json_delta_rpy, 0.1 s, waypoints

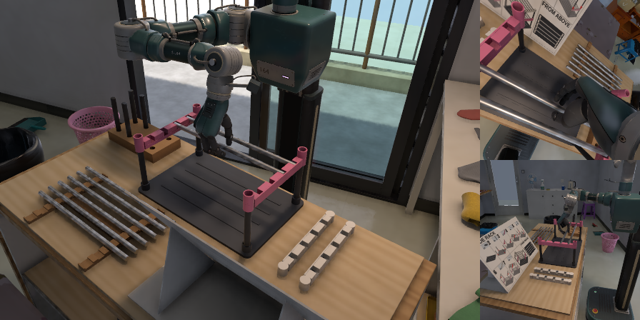R 405 65 951, -38 6 -93, 92 -5 -38, 20, tips 14 29 125, 24 64 126, 6 64 125, -10 41 62, -21 40 56. Base. Camera 1083 635 1536, -65 -49 -58, -62 79 2

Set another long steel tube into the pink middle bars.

{"arm": {"position": {"x": -0.1, "y": 0.4, "z": 0.0}, "rotation": {"roll": -0.7, "pitch": -0.3, "yaw": 0.0}, "thumb": {"thumb_x": -0.1, "thumb_y": -0.4, "thumb_z": 0.0}, "index": {"index_x": 0.0, "index_y": -0.1, "index_z": -0.5}, "middle": {"middle_x": 0.0, "middle_y": 0.6, "middle_z": 0.0}, "ring": {"ring_x": -0.1, "ring_y": 0.1, "ring_z": 0.4}, "little": {"little_x": 0.1, "little_y": -0.7, "little_z": 1.9}}}
